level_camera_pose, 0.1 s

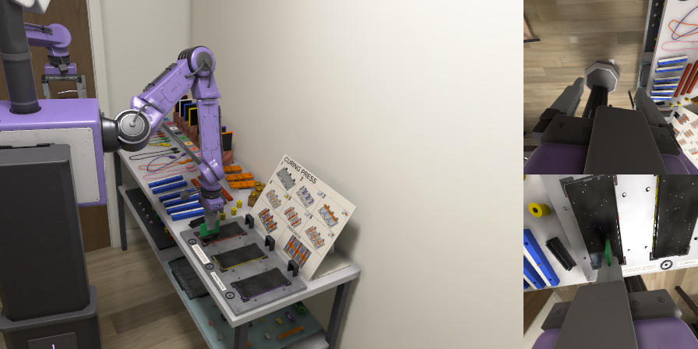R -101 865 1195, 0 100 0, 52 0 -86, 4. L -645 549 1445, 0 100 0, 95 0 32, 94. Base. Camera 923, 4 48 88, 100 -9 0
R475716549500600500552500414004 L339637611500600500595500532094 B500500500

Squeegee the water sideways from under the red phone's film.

R473718553500600500552500414000
